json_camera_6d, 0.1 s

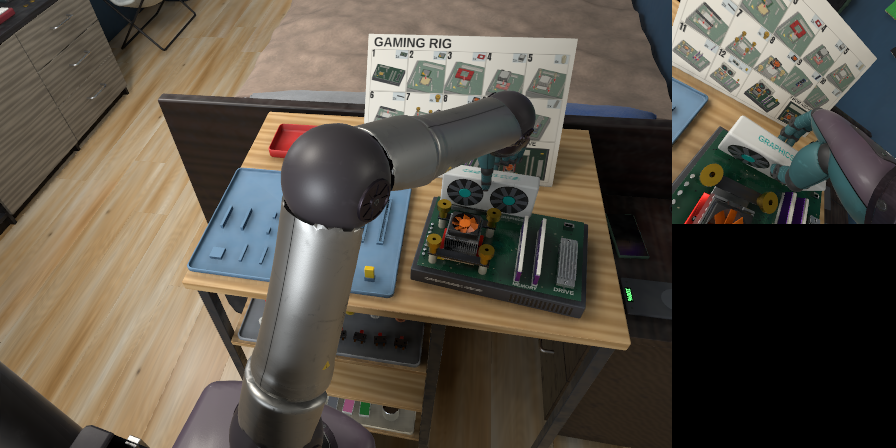R 280 -87 910, 9 68 72, 35 -70 62, 27, tips 14 27 124, 23 69 125, 6 69 125, -10 43 55, -22 42 51. Base. Camera 774, -8 -68 -73
{"arm": {"position": [0.280, -0.087, 0.910], "rotation": [-0.934, -0.196, 0.299, 0.346, -0.702, 0.622], "gripper": 0.027, "thumb": [0.014, 0.027, 0.124], "index": [0.023, 0.069, 0.125], "middle": [0.006, 0.069, 0.125], "ring": [-0.010, 0.043, 0.055], "little": [-0.022, 0.042, 0.051]}, "base": [0.000, 0.000, 0.000]}

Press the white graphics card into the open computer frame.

{"arm": {"position": [0.280, -0.085, 0.913], "rotation": [-0.934, -0.196, 0.299, 0.346, -0.703, 0.622], "gripper": 0.013, "thumb": [0.020, 0.071, 0.102], "index": [0.021, 0.045, 0.117], "middle": [0.005, 0.047, 0.115], "ring": [-0.010, 0.043, 0.055], "little": [-0.021, 0.042, 0.051]}, "base": [0.000, 0.000, 0.000]}
